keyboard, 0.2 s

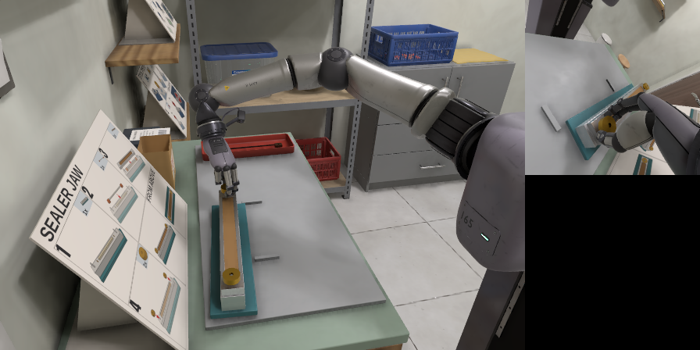R -83 456 726, 0 100 2, 38 2 -93, 22, tips 13 22 104, 20 56 105, 5 58 105, -8 36 47. Base. Camera 544, -1 51 86, 100 1 0

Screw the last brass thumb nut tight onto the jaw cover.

> e25 x15 thumb 0 5 -1 index -1 -3 -1 middle 0 -4 -1
